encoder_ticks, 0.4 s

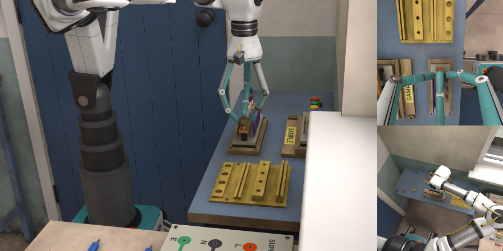R joints 121 51 -116 128 99 -76 -78, 494 -188 91, -1 0 -100, -87 50 1, 26, tips 0 -18 199, 17 10 200, 18 -11 179. Torso joints 280. Base. Camera 668 -1287 569, -25 88 -41, 97 25 -7
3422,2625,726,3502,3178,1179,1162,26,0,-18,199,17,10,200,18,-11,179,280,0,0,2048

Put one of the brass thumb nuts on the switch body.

3418,2625,725,3501,3173,1182,1162,11,0,-13,198,13,5,199,18,-11,178,279,0,0,2048
